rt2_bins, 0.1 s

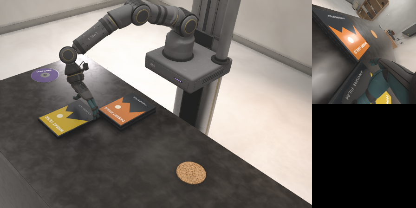R 583 -6 25, 7 -5 -100, 2 100 -5, 81, tips 12 -31 89, 18 110 90, 3 111 91. Camera 1228 895 879, -62 -52 -59, -70 71 10

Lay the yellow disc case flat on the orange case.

0 128 128 126 128 128 128 0 128 128 128 128 128 128 128 128 128
